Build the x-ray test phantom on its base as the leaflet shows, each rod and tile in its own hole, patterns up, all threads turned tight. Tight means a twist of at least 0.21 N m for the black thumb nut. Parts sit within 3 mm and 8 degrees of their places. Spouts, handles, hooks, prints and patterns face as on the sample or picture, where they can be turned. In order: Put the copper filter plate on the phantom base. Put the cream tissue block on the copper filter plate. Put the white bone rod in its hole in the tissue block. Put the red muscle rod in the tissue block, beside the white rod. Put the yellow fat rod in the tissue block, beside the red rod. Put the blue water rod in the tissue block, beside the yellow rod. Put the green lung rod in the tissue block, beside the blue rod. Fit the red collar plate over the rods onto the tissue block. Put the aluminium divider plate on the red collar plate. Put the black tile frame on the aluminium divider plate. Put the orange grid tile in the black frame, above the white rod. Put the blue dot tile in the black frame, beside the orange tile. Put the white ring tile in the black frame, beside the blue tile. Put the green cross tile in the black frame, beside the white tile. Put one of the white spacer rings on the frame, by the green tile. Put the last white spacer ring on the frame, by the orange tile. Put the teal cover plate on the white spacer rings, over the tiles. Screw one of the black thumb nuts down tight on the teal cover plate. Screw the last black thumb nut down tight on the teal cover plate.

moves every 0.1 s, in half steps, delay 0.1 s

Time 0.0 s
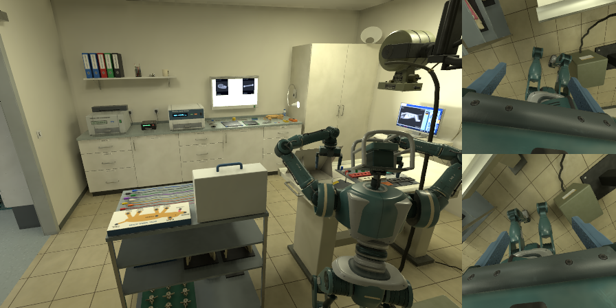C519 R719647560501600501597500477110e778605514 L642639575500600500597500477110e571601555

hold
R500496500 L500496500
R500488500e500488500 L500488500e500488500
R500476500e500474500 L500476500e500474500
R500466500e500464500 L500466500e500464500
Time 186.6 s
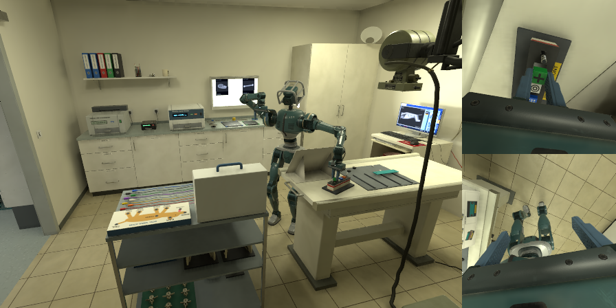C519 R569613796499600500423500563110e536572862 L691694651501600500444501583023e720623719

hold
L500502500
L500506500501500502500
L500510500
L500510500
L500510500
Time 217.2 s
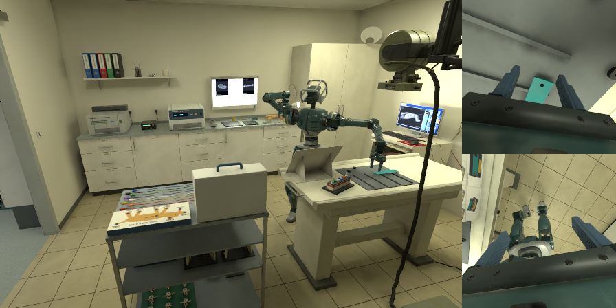C519 R627613809499600500423500564110e594572875 L801699703499600500468500595064e816620773

L611512544500510500500
L608512543500510500500
L603512541500510500500
L587510534500510500500
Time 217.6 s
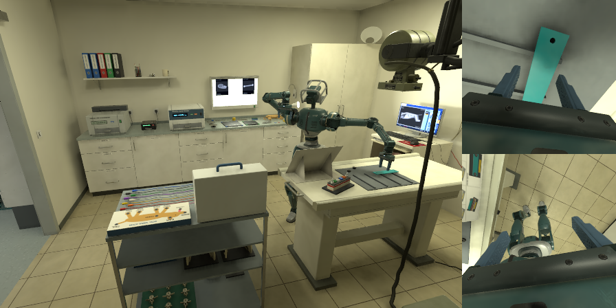C519 R627613809499600500423500564110e594572875 L825702713498600500475500597064e819620783

L564506524e502512515
L538504515501504497500
L516502505
L503500501500500500500
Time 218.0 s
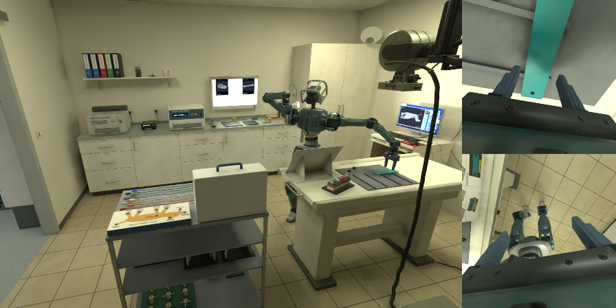C519 R627613809499600500423500564110e595572875 L834703717499600500479500598064e819621786

hold
hold
L499516498
L499534498499500498500
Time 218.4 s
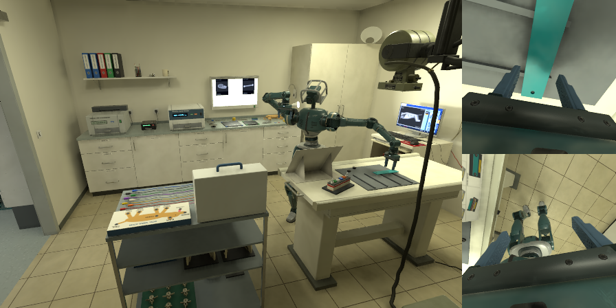C519 R627613809499600500423500564110e595572875 L834705717499600500479500598064e819622785

L499538498
L500532500
L500520500
L500508500500498500479
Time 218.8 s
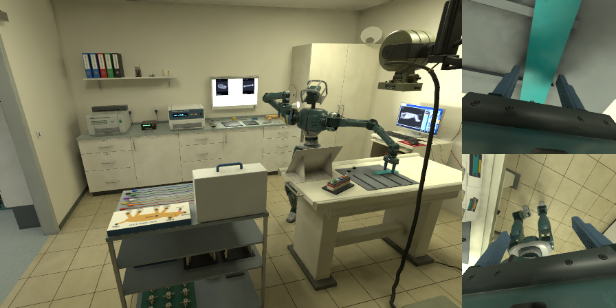C519 R627613809499600500423500564110e595572875 L834711716499600500479500598064e819624783

hold
hold
hold
hold
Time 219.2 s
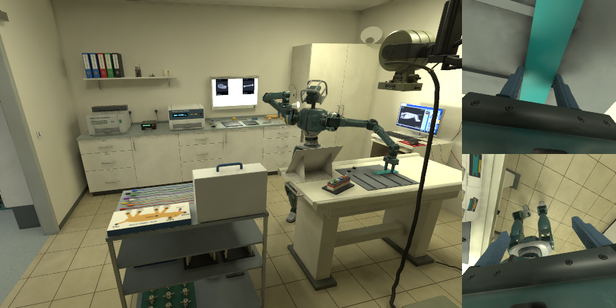C519 R627613809499600500423500564110e595572875 L834712716499600500478500597051e819624783

hold
L497498499
L487484493
L475470489500498500500
L456466479500496500500
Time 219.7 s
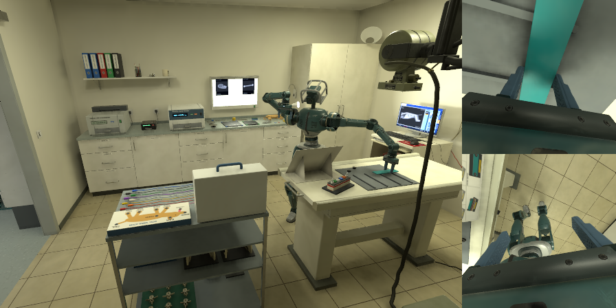C519 R627613809499600500423500564110e595572875 L831708715500600500477500597051e819622783

L439470468500494500500
L425476459500494500500
L417480457500492500500
L408480453500490500500e489500460
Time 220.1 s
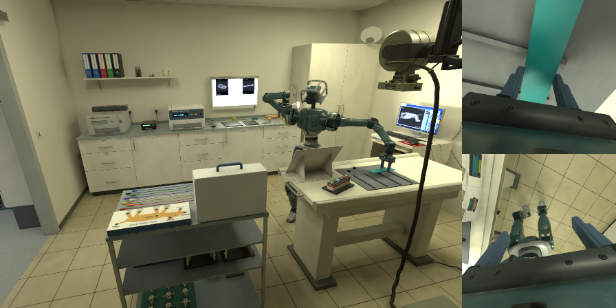C519 R627613809499600500423500564110e595572875 L816703707500600500472500596051e817620778

L401478450498490501500e484506454
L397478447498492501500e480504447
L398478449500492500500e473502439
L398478449501490502500e467504436
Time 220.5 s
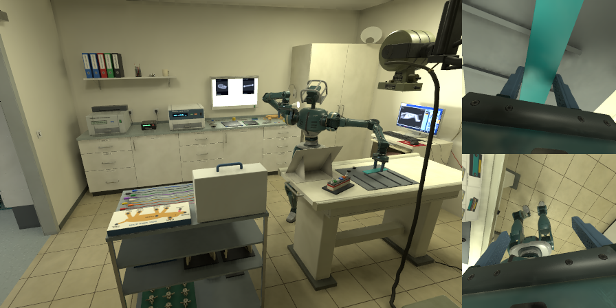C519 R627613809499600500423500564110e595572875 L793698696500600499466501594051e813621766

L397478447499490503500
L398478449498490501500
L398478449500490500500
L400478448500490500500
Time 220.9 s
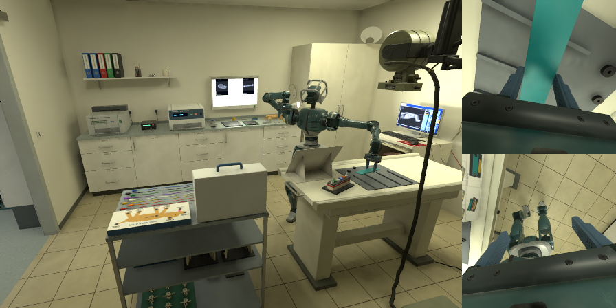C519 R627613809499600500423500564110e594572875 L771693684499600499458500591051e803621751

L400480448500490500500
L398478449500490500500
L398478449498492501500
L400478448498492501500
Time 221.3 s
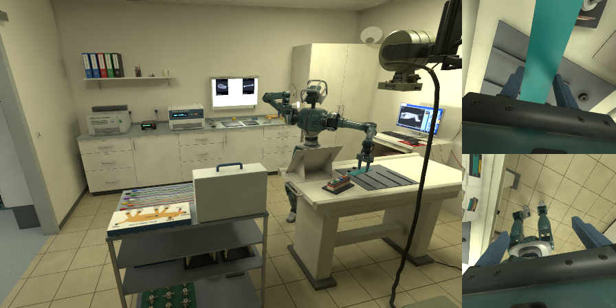C519 R627613809499600500423500564110e594572875 L748688673499600499452500588051e788621737

L407480451500492500500e415494449
L423484460499492498500e425492459
L439488468497494499500e439494472
L448490472498494501500
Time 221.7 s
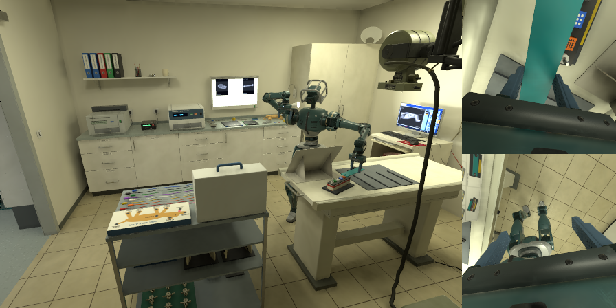C519 R627613809499600500423500564110e594572875 L731685664500600499447501585051e771620728

L450494473
L458506478500496500500
L466514484
L482510492
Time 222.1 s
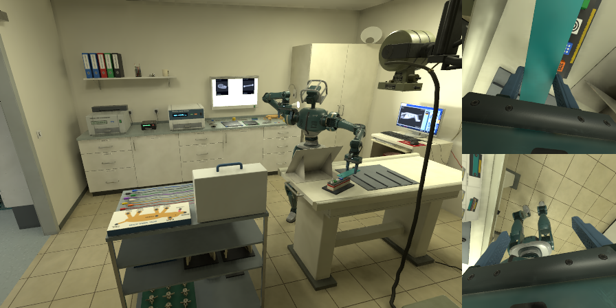C519 R627613809499600500423500564110e594572875 L721686659500600499444500583051e759621724

hold
L503500501
hold
hold
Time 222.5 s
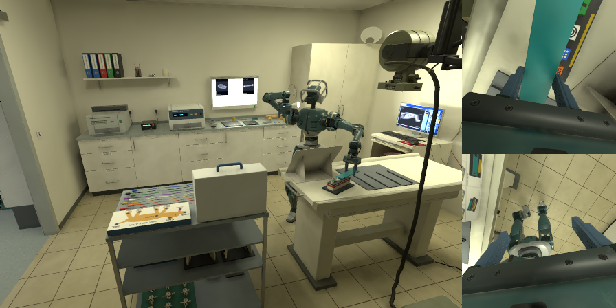C519 R627613809499600500423500564110e594572875 L721686659500600499444500583051e759622724

hold
L483504507
L465506515
L452508520498498501500
L452510520499498503500
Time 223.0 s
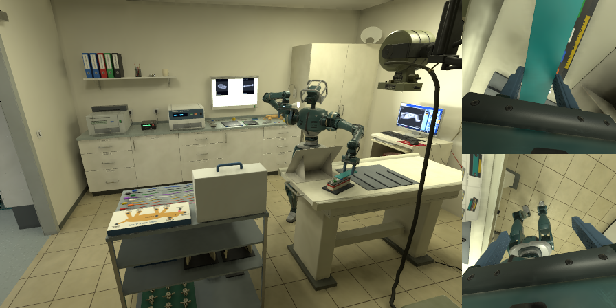C519 R627613809499600500423500564110e594572875 L716687661500600499444501583051e757622724

L465512515
L479514507
L492514502
L498512501
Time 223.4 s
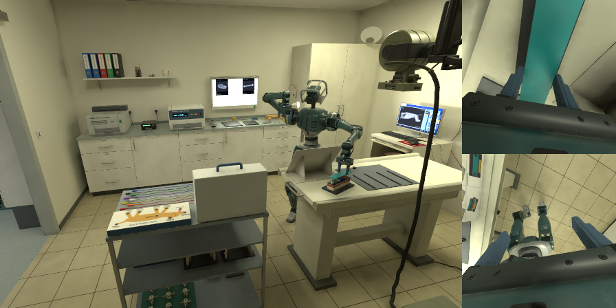C519 R627613809499600500423500564110e594572875 L709690664499600499443500582051e755624723

L500506500
L500502500
hold
hold
hold
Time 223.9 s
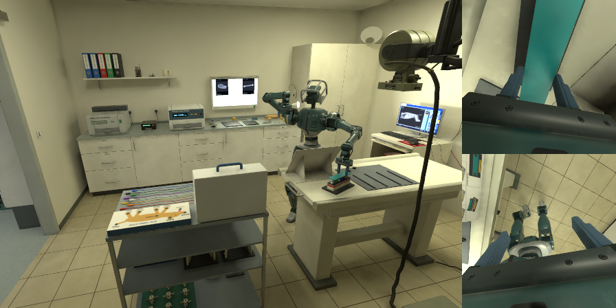C519 R627613809499600500423500564110e594572875 L709692664499600499443500582051e755624723

L500504500
L500508500
L500510500
L500508500
L500508500
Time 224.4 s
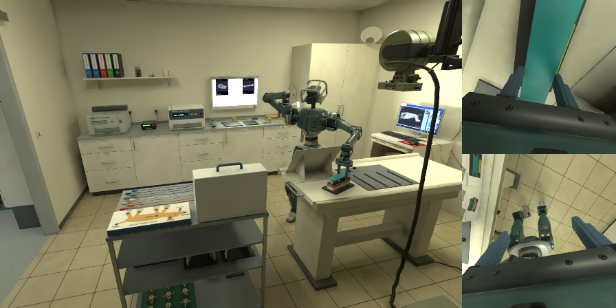C519 R627613809499600500423500564110e594572875 L709693664499600499443500582051e755625723

L500510500
L498510501
L498510501e497498499
L500510500e497496499
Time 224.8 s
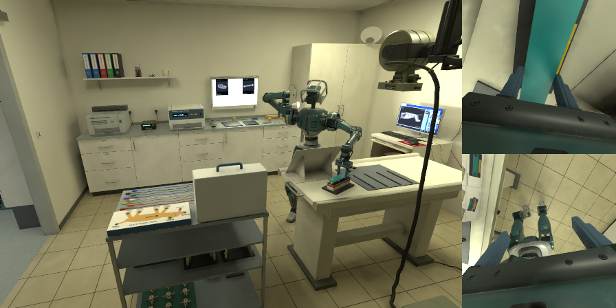C519 R627613809499600500423500564110e594572875 L709696664499600499443500582051e754625723

L500508500
hold
hold
L502502499500500500510
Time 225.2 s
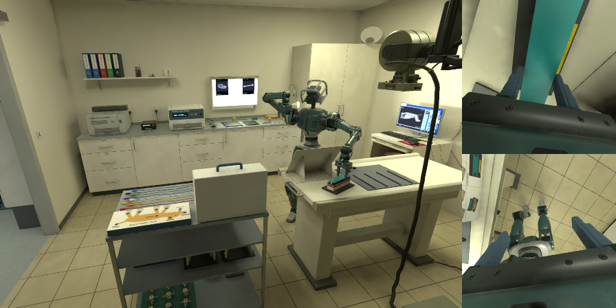C519 R627613809499600500423500564110e594572875 L709697664499600499443500582051e754625723

hold
hold
hold
L500498500
L501480502
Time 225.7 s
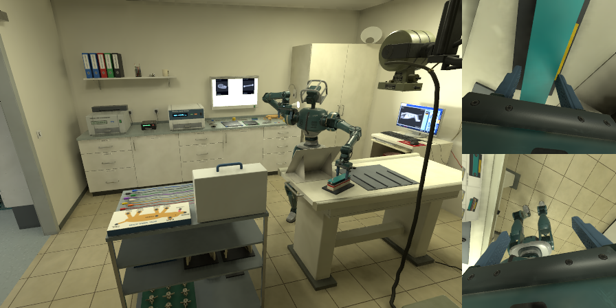C519 R627613809499600500423500564110e594572875 L709697664499600499443500582061e754626723

L507464508500496500500
L525464525500486500500
L546476545501476502483
L563492561501466502500
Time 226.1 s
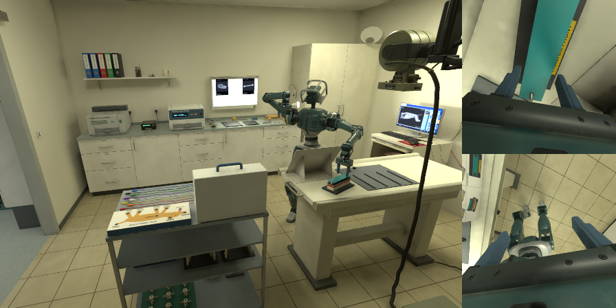C519 R627613809499600500423500564110e594572875 L713691668499600499438500578061e765622725

L574506571500458500500
L579514577502456499500
L580516579502456499500
L580516579502456499500
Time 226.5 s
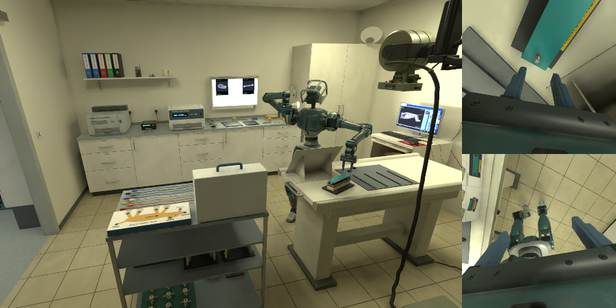C519 R627613809499600500423500564110e594572875 L729692683499600499417500555044e787622736

L580516579501456502500
L575516582501454502500
L569514587502454499500
Re499500498 L556514593502454499500e560498574
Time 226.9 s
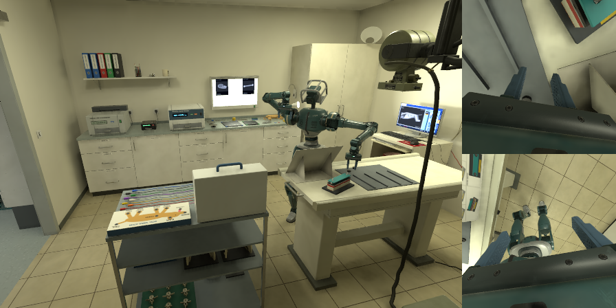C519 R627613809499600500423500564110e594572875 L746695701499600498403499524044e804621752

L541514594502456499500e550502573
L525516587503464501500
L516518574502470499500
L508522551502480499500
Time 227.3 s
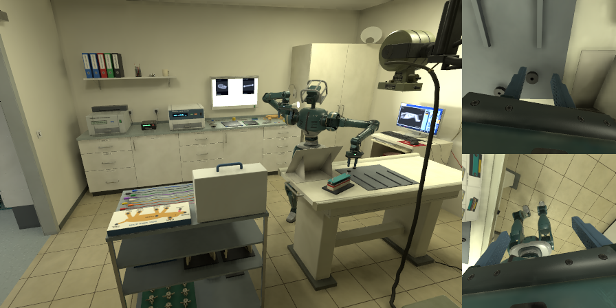C519 R627613809499600500423500564110e594572875 L754699721500600499400500494044e813620765

L503526530500488500500
L503518514500494500500
hold
L500500500
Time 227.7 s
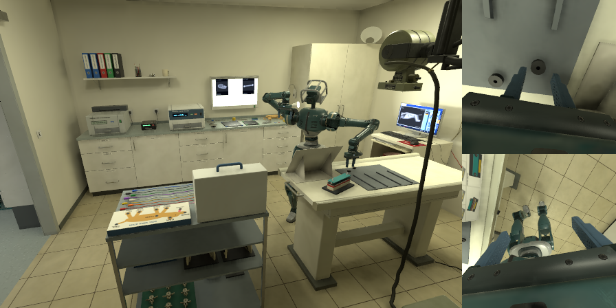C519 R627613809499600500423500564110e594572875 L755703726500600499401500485044e813620767

hold
L499504498
L500524500
L501546502503500501500
L501550502
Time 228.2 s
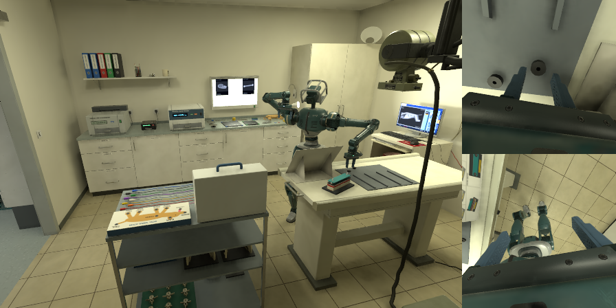C519 R627613809499600500423500564110e594572875 L755707727500600499401500485044e812620764

L500542500500500500479
L500524500
hold
hold
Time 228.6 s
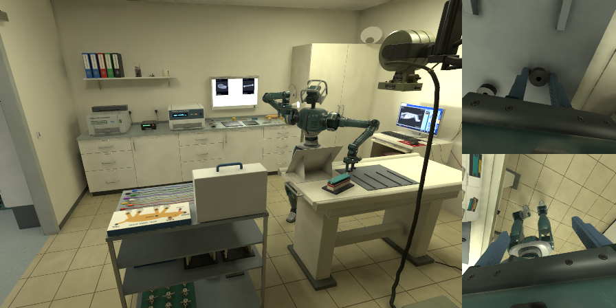C519 R627613809499600500423500564110e594572875 L755714727500600500401500485031e810620761

L502496499
L503482489500494500500
L505466472500486500490
L510462449500472500500
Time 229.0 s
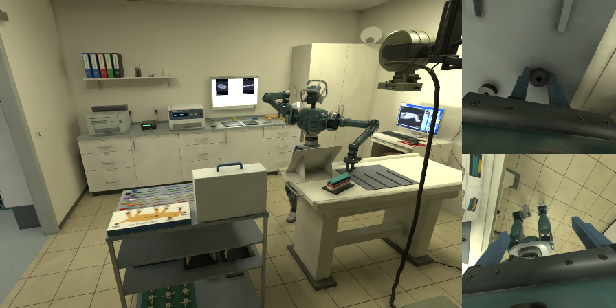C519 R627613809499600500423500564110e594572875 L756711725500600500402500482031e811620762

L516466429500460500500
L517470415500452500500
L515470407500446500500
L500470406499442498500
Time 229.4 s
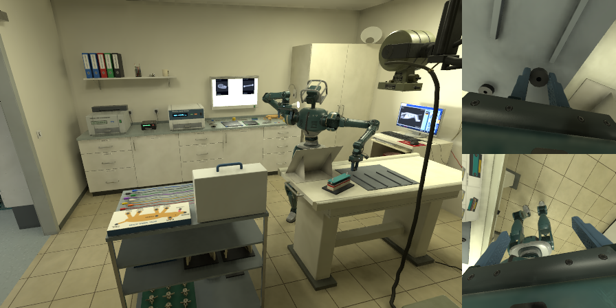C519 R627613809499600500423500564110e594572875 L759704709499600500412500452031e808621757

L482468409499438498500
L462468418499436498500
L446468427497438499500
L432468435497438499500
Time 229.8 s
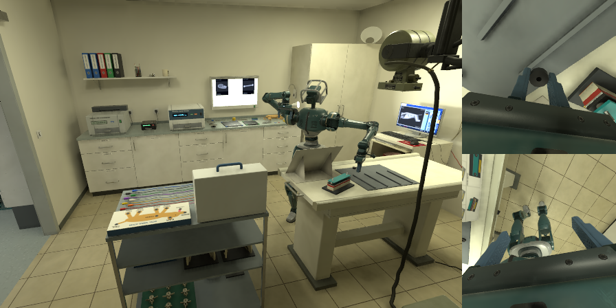C519 R627613809499600500423500564110e594572875 L754697690500600500444500417031e798621745

L421468441500436500500e432494439
L414468447500438500500e427490442
L414470452497444499500e426492449
L430478465497456499500e440496467
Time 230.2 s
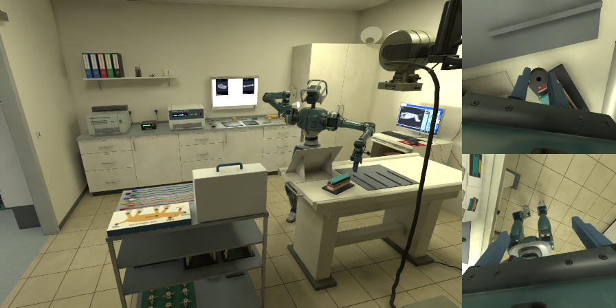C519 R627613809499600500423500564110e594572875 L736689677500600500488500401031e782620733

L452484479498470501500e456494479
L476492490500484500500
L494498497
hold
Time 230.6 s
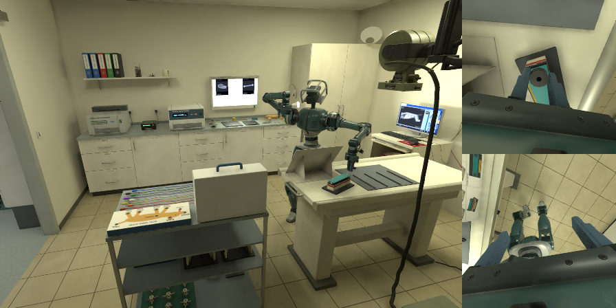C519 R627613809499600500423500564110e594572875 L727686673500600500507500400031e776619730

hold
hold
L496502500
L493504499
L490504499
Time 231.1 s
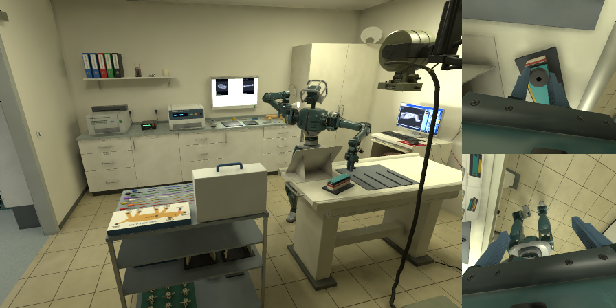C519 R627613809499600500423500564110e594572875 L726687673500600500507500400031e775619729

L490504499
L490504499
L490504499499500503500
L490504499
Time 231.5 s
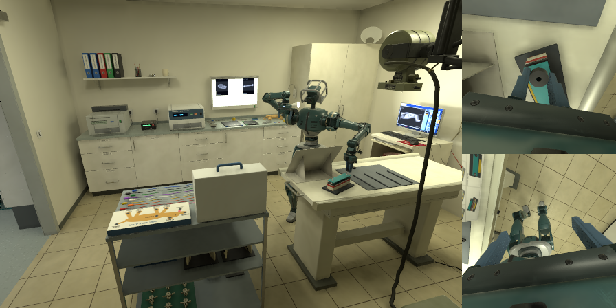C519 R627613809499600500423500564110e594572875 L724688673500600500507500400031e774620729

L493506499
L493508499
L496508500
L500508500
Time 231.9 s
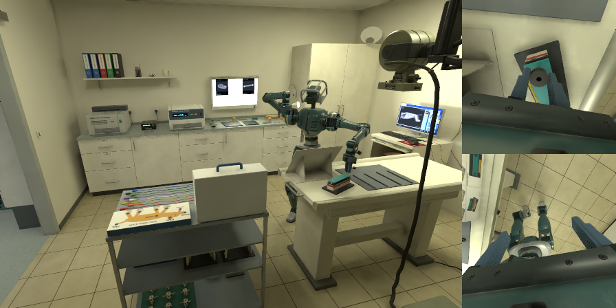C519 R627613809499600500423500564110e594572875 L722689673499600500507500400031e772620728

L502510499
L500510500
L500510500
L500510500
